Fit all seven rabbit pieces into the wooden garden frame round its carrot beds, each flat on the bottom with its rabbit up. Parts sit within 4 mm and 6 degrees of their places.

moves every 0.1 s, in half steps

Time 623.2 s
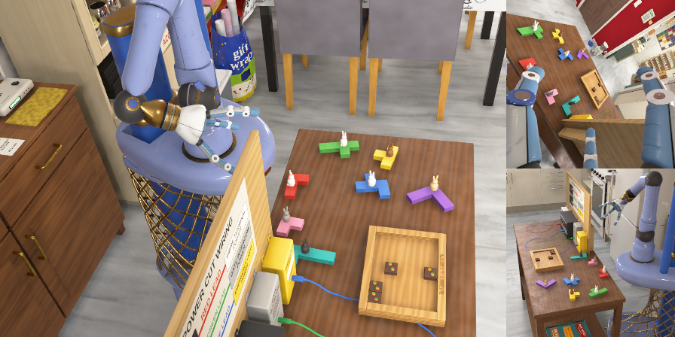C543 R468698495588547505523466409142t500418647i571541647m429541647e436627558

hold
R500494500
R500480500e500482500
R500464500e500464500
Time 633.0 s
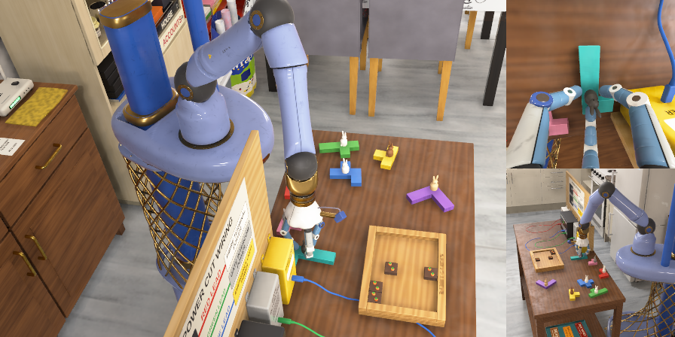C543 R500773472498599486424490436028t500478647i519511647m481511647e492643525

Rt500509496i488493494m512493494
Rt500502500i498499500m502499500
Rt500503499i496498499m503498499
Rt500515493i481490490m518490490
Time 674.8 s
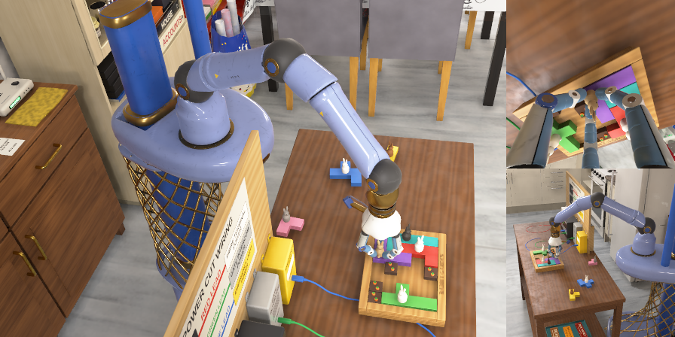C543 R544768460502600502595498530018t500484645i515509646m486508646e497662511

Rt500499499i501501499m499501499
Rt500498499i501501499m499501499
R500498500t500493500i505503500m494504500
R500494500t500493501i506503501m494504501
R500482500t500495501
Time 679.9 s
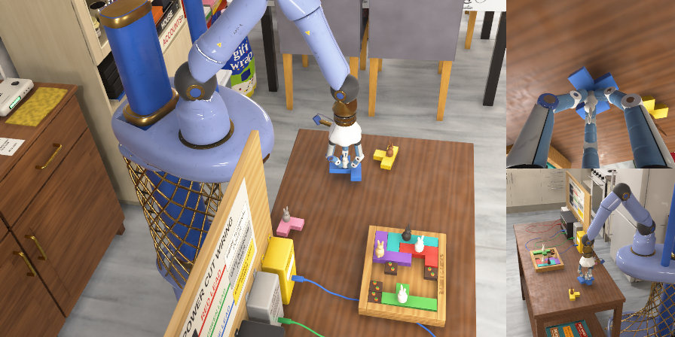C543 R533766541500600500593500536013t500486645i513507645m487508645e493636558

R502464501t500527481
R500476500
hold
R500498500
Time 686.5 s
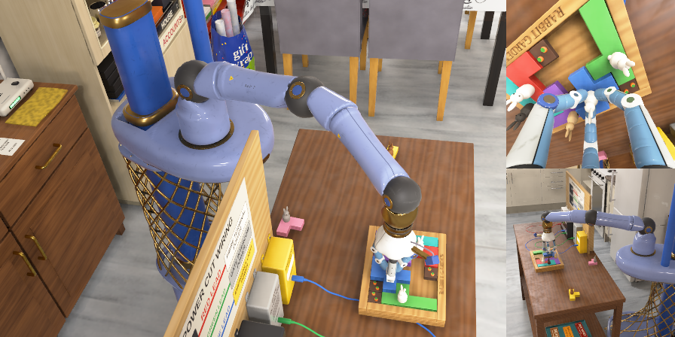C543 R548765444498600503403499475013t500487645i513508645m487508645e507687511

R498508499
R500510500
R500510500
R500508500
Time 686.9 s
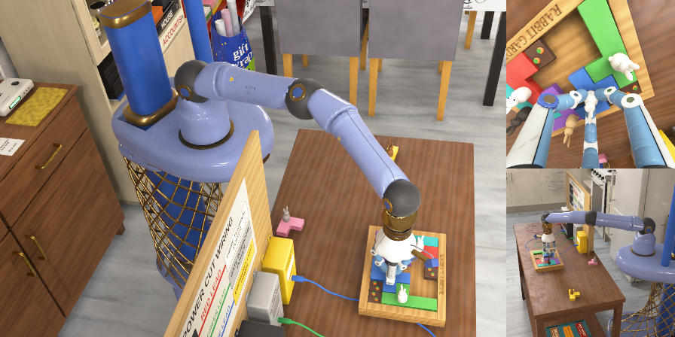C543 R548768444498600503403499475013t500487645i513508645m487508645e507688511

R499506502
R499504502
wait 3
R500502500t500514493i481489488m521487486
R500500500t500499500i499500500m501500500
R500498500i501500500m499500500
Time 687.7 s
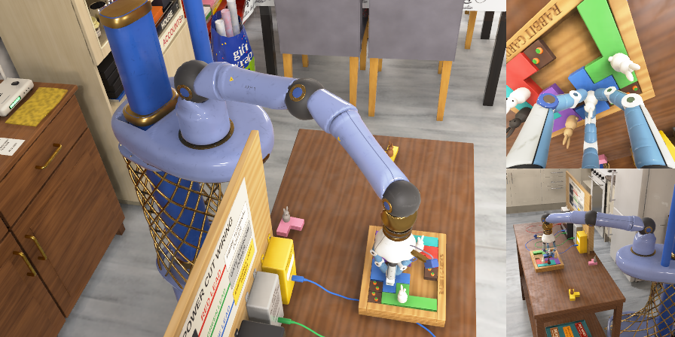C543 R548768444498600503403499475014t500486645i513508645m486508645e507689511

Rt500499500i501501500m499501500
Rt500499499i501501499m499501499
Rt500498499i501501499m499501499
Rt500493500i506503500m495503500
R500494500t500493501i506503501m495503501
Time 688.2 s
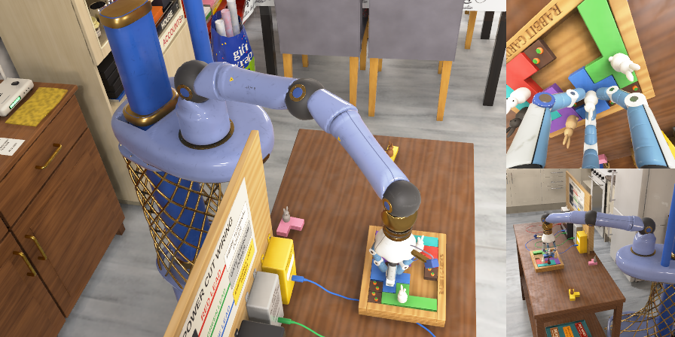C543 R548768444498600503403499475021t500482645i516509645m484510645e507688511

R500482500t500494502
R496468503498498499500m498501501
R491444513494498495500i501501501
R482420527489496490500i501501501m499501500
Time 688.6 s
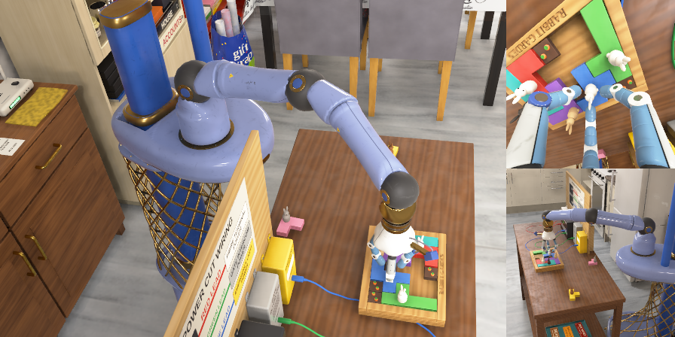C543 R547761445500600501403501474033t500475647i521512646m479512647e508681515

R468422549483492485500e512384603
R456434567478488482500
R446454583478488482500
R438476594477486484500
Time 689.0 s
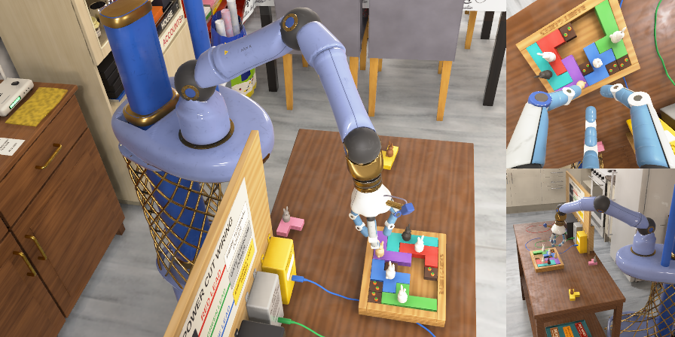C543 R539747458515598487407510466035t500475647i522513647m478513646e506654538

R434492599480484487500
R433498600486484493500
R433500600492484498500e427426550
R435500599497484501500e429440542
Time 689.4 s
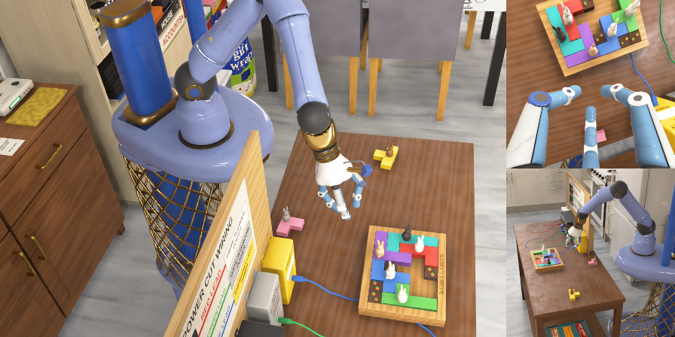C543 R524746479526594478412513454035t500475647i522513647m478513646e490633552

R439500597504484509500
R438500594512484520500
R442504596523484530500
R443506594532484539500
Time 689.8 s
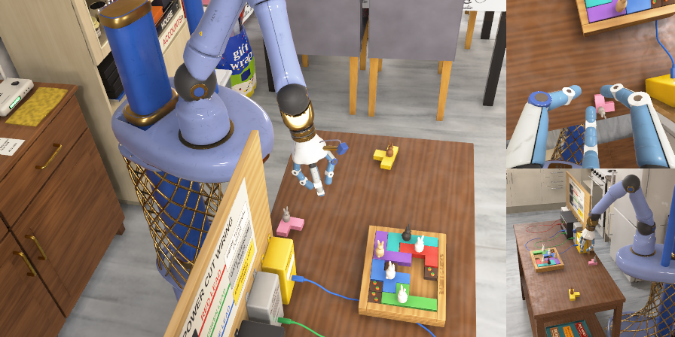C543 R510746501517598488418507444035t500475647i522513647m478513646e480627562

R443514590533484542500
R444528586529486540500
R455534569521488529500e536528521
R470528545516492517500
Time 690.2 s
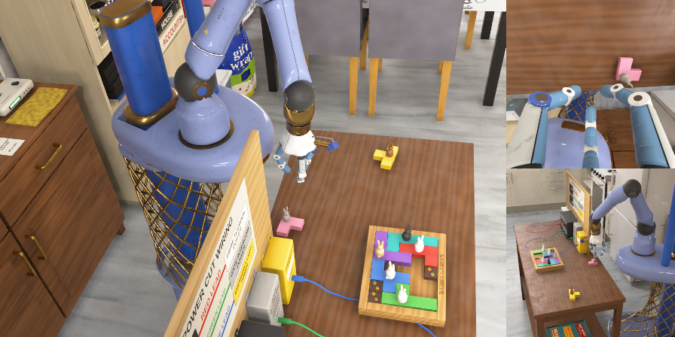C543 R499750518493600506423498436035t500475647i522513647m478513646e485631569

R483516525509496509500
hold
R499502502
hold
